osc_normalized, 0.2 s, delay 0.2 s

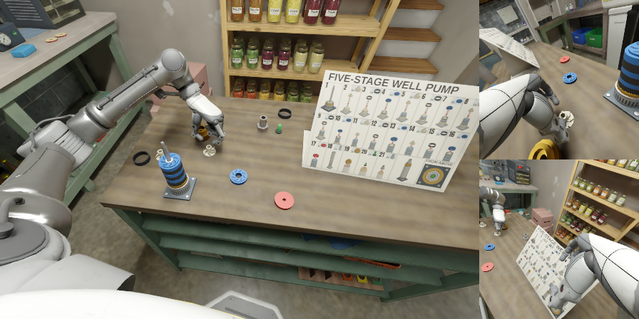R 564 -338 353, -15 25 -96, 86 50 0, 38, tips 13 14 127, 17 88 129, 7 47 80, -11 43 71. L 549 252 46, -24 2 -97, 6 100 0, 19, tips 16 -25 122, 17 -75 123, 7 -47 80, -11 -43 71. Base. Camera 129 22 511, 62 18 -76, 28 -96 0

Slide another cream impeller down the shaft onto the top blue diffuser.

[0.000, 0.000, 0.000, 0.000, 0.000, 0.000, 0.26, 0.000, 0.000, 0.000, 0.000, 0.000, 0.000, 0.000, 0.000, 0.000, 0.000, 0.000, 0.000, -0.003, 0.000, -0.015, 0.002, -0.004, 0.000, 0.63, 0.000, 0.000, 0.000, 0.000, 0.000, 0.000, 0.000, 0.000, 0.000, 0.000, 0.000, 0.000, 0.000, 0.000, 0.000]
